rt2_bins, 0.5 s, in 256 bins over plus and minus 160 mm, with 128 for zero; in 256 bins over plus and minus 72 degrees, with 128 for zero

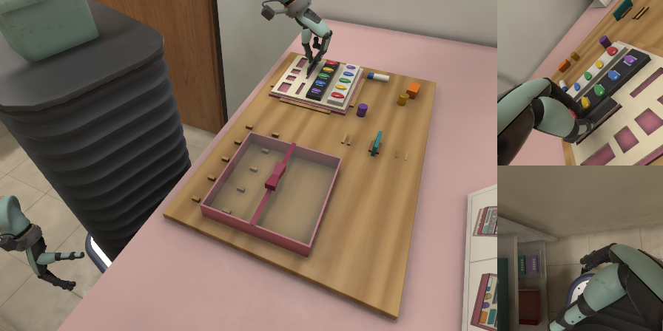R 135 -235 552, 67 57 -47, -5 -60 -80, 81, tips 13 -10 103, 18 89 104, 3 90 105. L 290 451 857, 4 1 -100, -95 -32 -4, 0, tips 14 -33 104, 14 -45 105, 5 -38 52. Base. Camera 661 -176 1255, -47 48 -74, 74 68 -2

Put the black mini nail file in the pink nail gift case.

0 128 128 128 128 128 128 0 128 128 128 128 128 128 128 128 128 129 128 118 127 128 127 255 128 128 128 128 128 128 128 128 128 128 128 128
